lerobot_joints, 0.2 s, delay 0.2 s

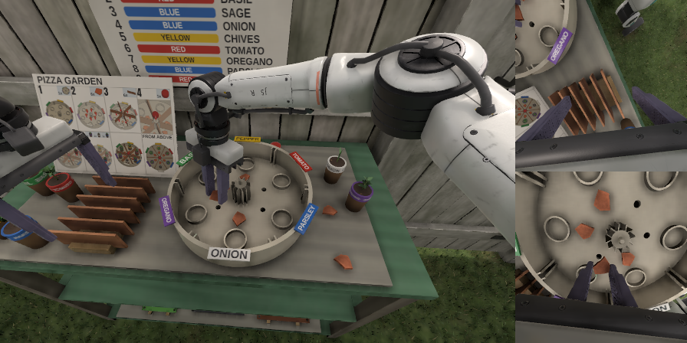R joints 100 -4 -113 60 -61 74 101, 489 69 95, -11 9 -99, -68 -73 1, 33. L joints 125 62 -124 108 -76 83 -76, 427 328 169, 0 0 -100, -90 44 0, 128. Torso joints 373. Base. Head -5 46. Camera 150 -7 523, 69 -6 -72, -9 -100 0
{"right_j1.pos": 99.7, "right_j2.pos": -4.4, "right_j3.pos": -112.7, "right_j4.pos": 60.2, "right_j5.pos": -60.9, "right_j6.pos": 73.7, "right_j7.pos": 100.7, "right_grip.pos": 26, "left_j1.pos": 125.2, "left_j2.pos": 61.9, "left_j3.pos": -124.3, "left_j4.pos": 108.3, "left_j5.pos": -75.8, "left_j6.pos": 82.8, "left_j7.pos": -75.6, "left_grip.pos": 100, "t1.pos": 372.6, "forward.pos": 0.0, "left.pos": 0.0, "turn_left.pos": 0.0, "pan.pos": -5.1, "tilt.pos": 46.0}

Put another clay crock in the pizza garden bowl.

{"right_j1.pos": 95.9, "right_j2.pos": -6.4, "right_j3.pos": -114.4, "right_j4.pos": 57.3, "right_j5.pos": -62.7, "right_j6.pos": 71.0, "right_j7.pos": 100.7, "right_grip.pos": 18, "left_j1.pos": 125.1, "left_j2.pos": 62.0, "left_j3.pos": -124.3, "left_j4.pos": 108.3, "left_j5.pos": -75.8, "left_j6.pos": 82.7, "left_j7.pos": -75.6, "left_grip.pos": 100, "t1.pos": 372.6, "forward.pos": 0.0, "left.pos": 0.0, "turn_left.pos": 0.0, "pan.pos": -5.1, "tilt.pos": 46.0}
